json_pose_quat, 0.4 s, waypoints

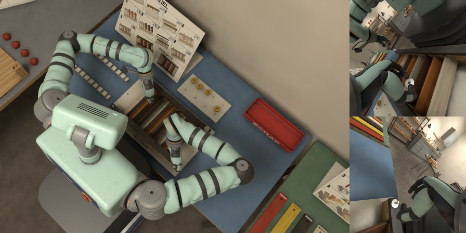R 257 -183 941, 0 0 -100, -72 -69 0, 20, tips 14 17 91, 14 62 92, 5 37 62. L 383 92 935, 1 0 -100, 45 89 0, 9, tips 14 -24 91, 16 -52 92, 5 -38 53. Base. Camera 6 -306 2305, 27 18 -95, 67 -74 5
{"right": {"position": [0.257, -0.183, 0.941], "rotation": [0.000, 0.920, -0.392, -0.001], "gripper": 0.020, "thumb": [0.014, 0.017, 0.091], "index": [0.014, 0.062, 0.092], "middle": [0.005, 0.037, 0.062]}, "left": {"position": [0.383, 0.092, 0.935], "rotation": [0.005, 0.232, 0.973, 0.000], "gripper": 0.009, "thumb": [0.014, -0.024, 0.091], "index": [0.016, -0.052, 0.092], "middle": [0.005, -0.038, 0.053]}, "base": [0.000, 0.000, 0.000]}

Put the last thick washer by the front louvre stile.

{"right": {"thumb": [0.013, 0.017, 0.091], "middle": [0.005, 0.037, 0.063]}, "left": {"position": [0.297, 0.155, 0.934], "rotation": [0.000, 0.436, 0.900, 0.000], "gripper": 0.000, "thumb": [0.015, -0.032, 0.088], "index": [0.017, -0.044, 0.088]}}
